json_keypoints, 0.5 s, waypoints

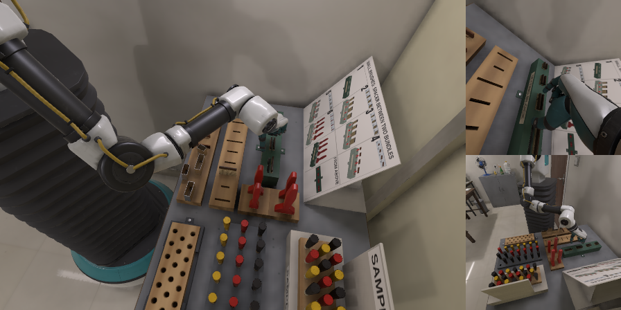R 474 -434 71, 5 -14 -99, 93 36 0, 42, tips 16 8 124, 16 85 126, 7 44 73, -10 40 63, -22 39 57. Base. Camera 14 -706 704, 43 39 -81, 70 -71 3
{"arm": {"points": [468.1, -417.6, 189.3, 445.6, -445.1, 70.6, 503.4, -423.1, 70.6], "thumb": [15.6, 7.7, 124.4], "index": [15.6, 85.4, 125.5], "middle": [6.5, 43.6, 73.2], "ring": [-9.9, 40.1, 62.8], "little": [-21.7, 39.1, 56.8]}, "base": [0.0, 0.0, 0.000]}

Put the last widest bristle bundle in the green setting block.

{"arm": {"points": [391.5, -402.6, 192.2, 357.2, -410.6, 73.4, 416.3, -427.8, 73.5], "thumb": [15.5, 7.0, 124.4], "index": [15.6, 86.0, 125.5], "middle": [6.5, 43.4, 74.7], "ring": [-9.9, 40.1, 65.4], "little": [-20.7, 39.1, 59.1]}}
